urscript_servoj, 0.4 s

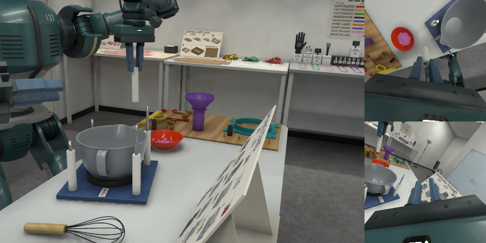R joints 69 57 -69 75 -12 61 -134, 568 -218 308, 24 97 -1, 69 -16 71, 20. L joints 120 50 -99 121 -67 93 -124, 360 181 288, 1 1 -100, -23 -97 -1, 18. Torso joints 344. Base. Camera 1096 -540 439, -58 76 -29, 79 62 4
servoj([1.2113, 1.0014, -1.2035, 1.3052, -0.2159, 1.0591, -2.3407]) # right
rq_move(209) # right
servoj([2.1023, 0.8721, -1.7340, 2.1044, -1.1648, 1.6192, -2.1630]) # left
rq_move(212) # left
set_torso([0.344])
set_base([0.000, 0.000, 0.0000])

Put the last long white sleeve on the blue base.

servoj([2.0682, 0.5379, -1.6818, 2.1110, -1.1255, 1.4790, -2.0351]) # left
rq_move(254) # left
